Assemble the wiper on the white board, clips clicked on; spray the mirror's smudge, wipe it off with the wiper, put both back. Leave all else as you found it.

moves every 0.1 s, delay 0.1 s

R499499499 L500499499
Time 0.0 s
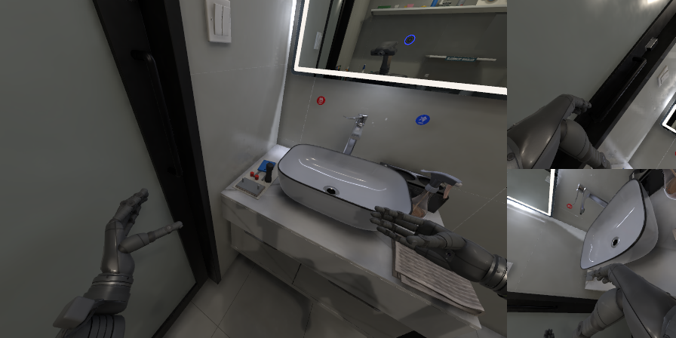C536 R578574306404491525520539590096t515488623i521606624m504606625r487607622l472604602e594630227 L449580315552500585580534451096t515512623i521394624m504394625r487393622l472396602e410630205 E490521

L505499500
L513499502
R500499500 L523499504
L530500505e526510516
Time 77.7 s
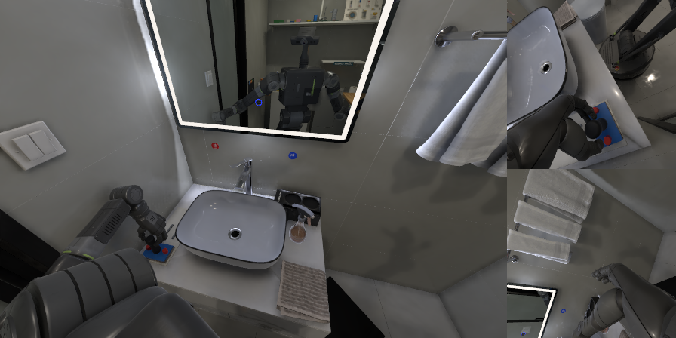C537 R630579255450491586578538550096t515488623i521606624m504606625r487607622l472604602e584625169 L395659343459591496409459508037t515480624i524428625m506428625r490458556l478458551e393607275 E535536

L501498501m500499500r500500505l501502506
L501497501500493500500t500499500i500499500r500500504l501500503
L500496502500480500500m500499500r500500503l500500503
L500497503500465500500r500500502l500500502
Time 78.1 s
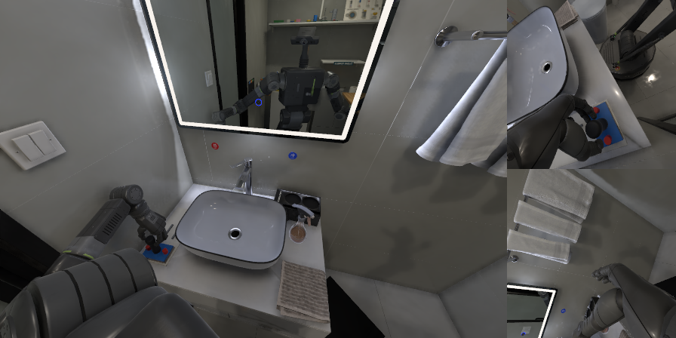C537 R630579255450491586578538550096t515488623i521606624m504606625r487607622l472604602e584625169 L395658343459591493409459501038t515480624i524427625m506427625r490458562l479460557e394608275 E535536

L499498504500452500500r500500502
L498499503500444500500
L498500503500442500500r500501501l501500501e519522491
L498500502500442500500r500501501
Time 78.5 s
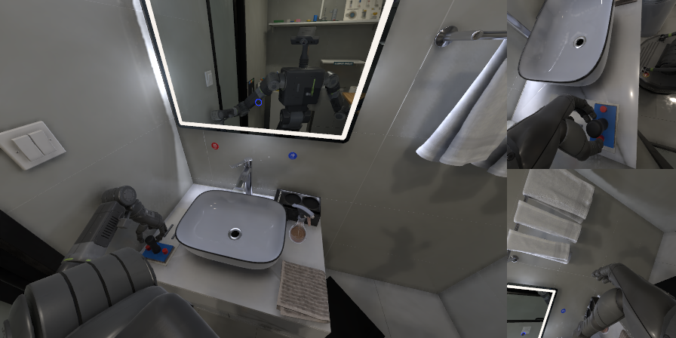C537 R630579255450491586578538550096t515488623i521606624m504606625r487607622l472604602e584625169 L395658343474591468430460441038t515479624i524427625m506427625r490458564l478460558e400615272 E535536

L498499501500443501500l500501501
L497499501500442501500r500501501
L497499500500442501500
L497499499500442500500e528520497
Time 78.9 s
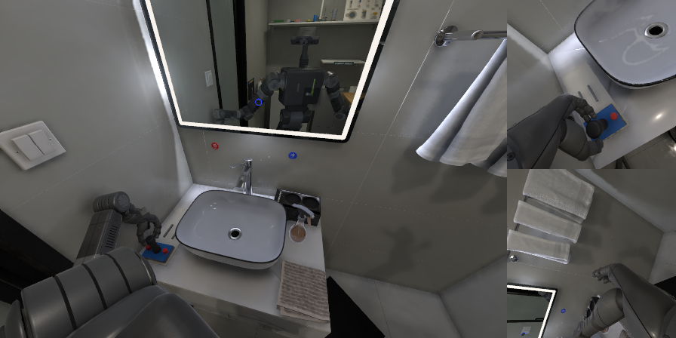C537 R630579255450491586578538550096t515488623i521606624m504606625r487607622l472604602e584625169 L394658343507591459498459409038t515479624i524427625m506427625r490460566l478461560e409623269 E535536

L498499499500442500500
L499500498500442500500
L499500498500442501500
L499499497500442501500
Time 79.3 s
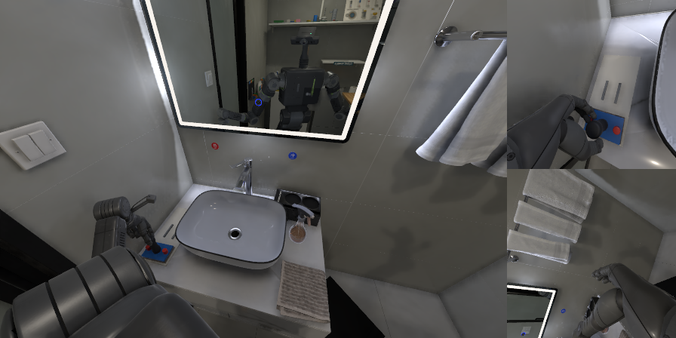C537 R630579255450491586578538550096t515488623i521606624m504606625r487607622l472604602e584625169 L394658343535591479567460438038t515479624i524427625m506427625r490460566l478461560e422631270 E535536

L500499497499442500500
L501500497499446500500t500495500i500505500m500504500
L502500498499455500500
L502499499500469500500t500495500i500505500m500504500
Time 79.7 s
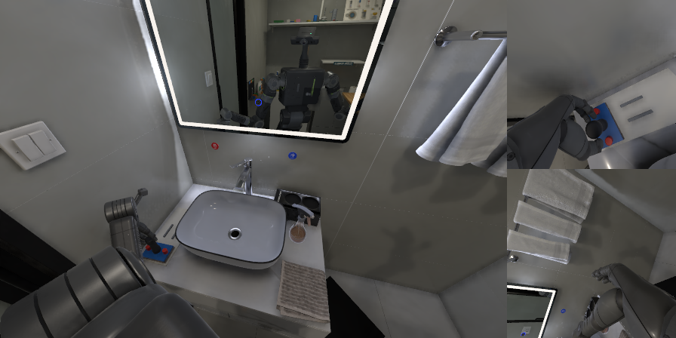C537 R630579255450491586578538550096t515488623i521606624m504606625r487607622l472604602e584625169 L394658343540591511591460506033t515477624i524429625m506429625r490460566l478461560e435635277 E535536

L501499500500486500500i500501500m500501500
L501501501t502488497i499505499m500505498r500500498l501499498
L501503500t503480494i498509498m500509497r500500497
L500504501499508500500t503477493i498510497m500510496r500500497l501499497
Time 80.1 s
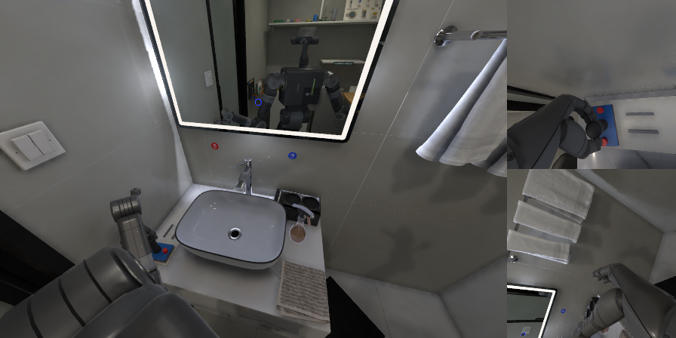C537 R630579255450491586578538550096t515488623i521606624m504606625r487607622l472604602e584625169 L394658343537591518588460523030t515475624i524431625m506430625r490460565l479461558e437636279 E535536

L500503502499523500500t503477493i499511497m499511497r500500497
L500503503499538500500m499509497r500500497l500500498
L500503504500550500500t501477493r500500497l500500498
L501502505499557499500r500500497l500500498e464489480
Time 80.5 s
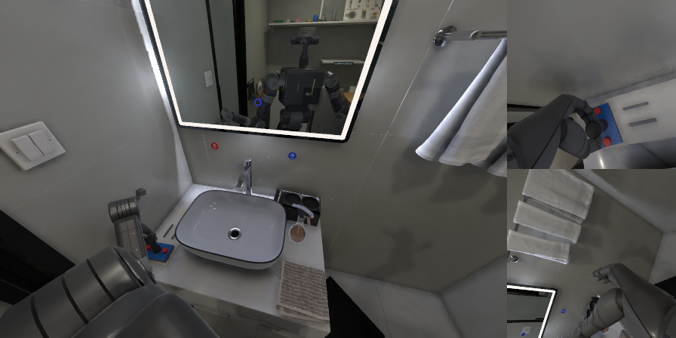C537 R630579255450491586578538550096t515488623i521606624m504606625r487607622l472604602e583625169 L394658343540592503591460489028t516475624i524432625m506432624r490460561l479460556e429634274 E535536

L502502504499559499500
L502503504499559499500r500499497l500499498
L503503503500559500500
L504502502500559500500
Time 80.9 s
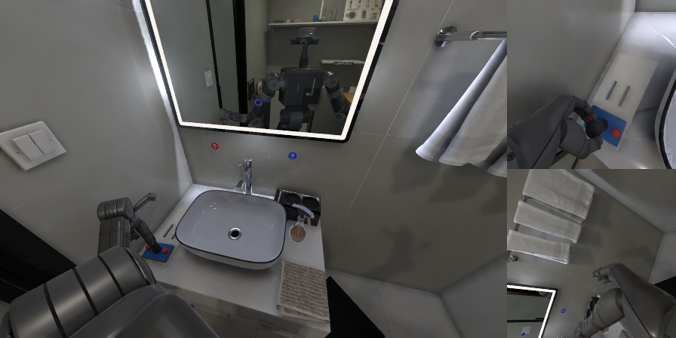C537 R630579255450491586578538550096t515488623i521606624m504606625r487607622l472604602e584625169 L394658344529591471553459425028t516475624i524432625m505432624r490459558l478459553e415628269 E535536

L504503501499558499500m501508498r500499499l500499498
L504503501499558499500
L505502500499559499500
L505502499499559500500r499499499
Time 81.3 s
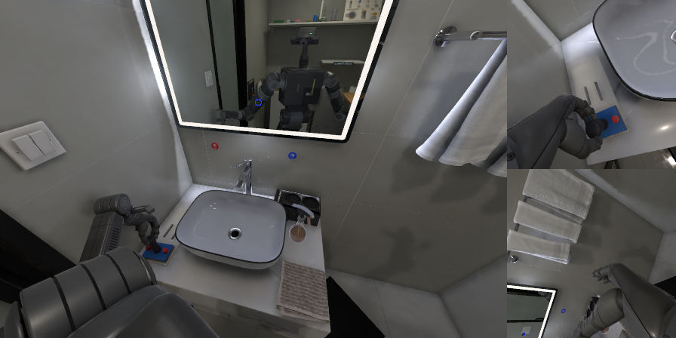C537 R630579255450491586578538550096t515488623i521606624m504606625r487607622l472604602e584625169 L395658344498591459480459411028t516475624i524432625m506432624r490458557l478458551e403619270 E535536

L504503498499559500500
L503503497499558499500e484482509
L502502496499558499500
L502503496499554500500
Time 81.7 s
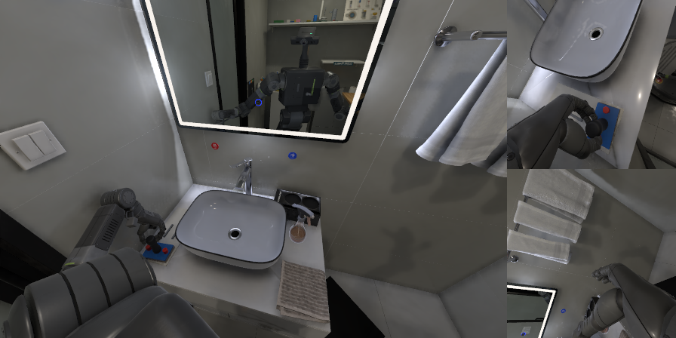C537 R630579255450491586578538550096t515488623i521606624m504606625r487607622l472604602e584625169 L395659344468591474420459456028t516475624i525432625m507432625r490458556l478458551e396611274 E535536

L501503497499547500500
L500502498499533500500t500488497i499505499m500504499
L500501499499516500500t500499500i500500501m500500501
Lt500501500i500499500m500499500
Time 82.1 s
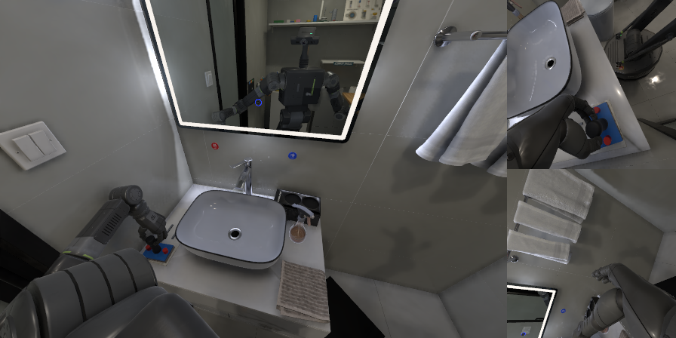C537 R630579255450491586578538550096t515488623i521606624m504606625r487607622l472604602e584625169 L395659343459591496409459506029t516475624i525431625m507431625r490458556l478458551e392606276 E535536

Lt500501500i500499500m500498500
Lt500501500i500498500m500498500
Lt500502500i500497500m500498500
Lm500498500
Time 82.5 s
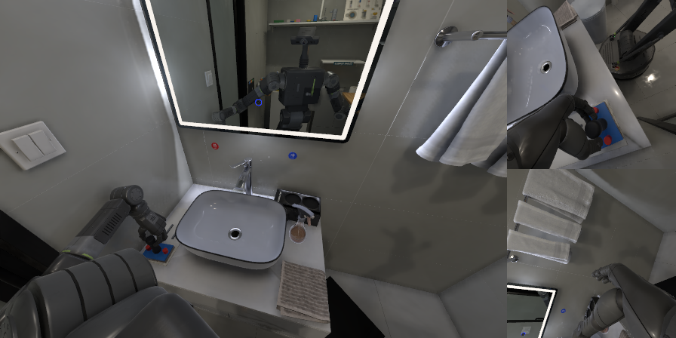C537 R630579255450491586578538550096t515488623i521606624m504606625r487607622l472604602e584625169 L395659343459591496409459508035t516478624i525428625m507428625r490458556l478458551e392606275 E535536

Lt500502500m500499500r500501501l500501501
Lr500503503
Li499500500r500501506l501502505
L501498501m500499500r500501505l501501503
L501497501500493500500l501501506
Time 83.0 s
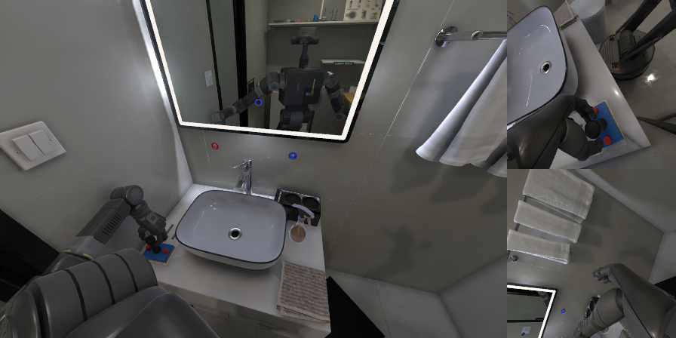C537 R630579255450491586578538550096t515488623i521606624m504606625r487607622l472604602e584625169 L395659343459591496409459508037t515479624i524427625m507427625r490460560l478460554e392606276 E535536

L500497502500480500500r500500502
L500498503500465500500r500500502l500501504
L499498504500452500500r500500502l500500502
L499499503500445500500r500500502
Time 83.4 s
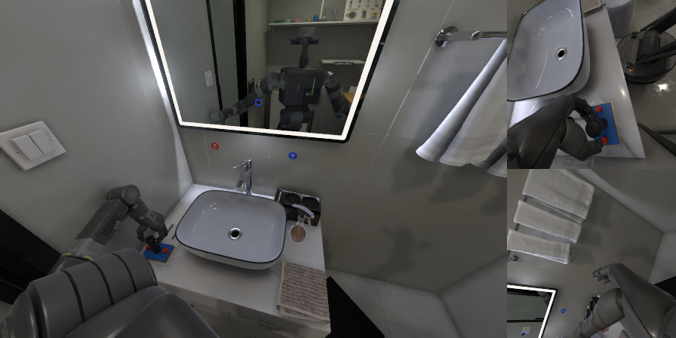C537 R630579255450491586578538550096t515488623i521606624m504606625r487607622l472604602e584625169 L395658343465591477415459466037t515479624i524427625m507427625r490460564l478461559e395610274 E535536

L498499503500443500500r500500502e518522489
L498499502501442500500
L498499502501442501500
L497499501500442501500
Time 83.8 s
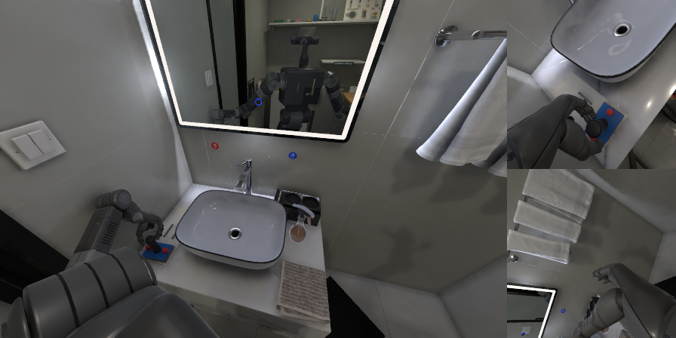C537 R630579255450491586578538550096t515488623i521606624m504606625r487607622l472604602e584625169 L395658343490591460460460418037t515479624i524427625m507427625r490460566l478461560e401617271 E535536

L497500500500441500500
L497500499500442500500
L498499498500442500500e530520500
L499499498500442500500
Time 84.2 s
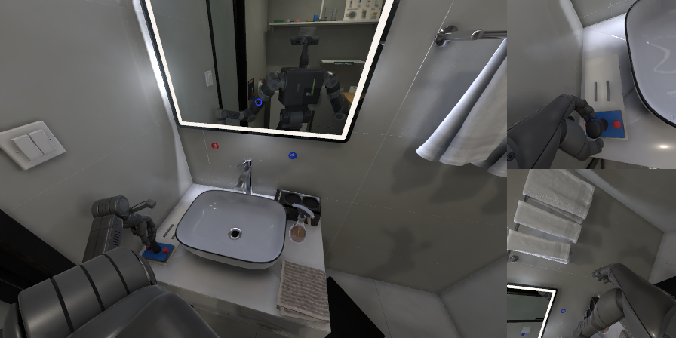C537 R630579255450491586578538550096t515488623i521606624m504606625r487607622l472604602e584625169 L394658343527591469544460420037t515479624i524427625m507427625r490460566l478461560e414627268 E535536

L499499498500442500500
L499499497499443501500
L500500497499443500500
L501500497499447500500t500495500i500505500m500504500
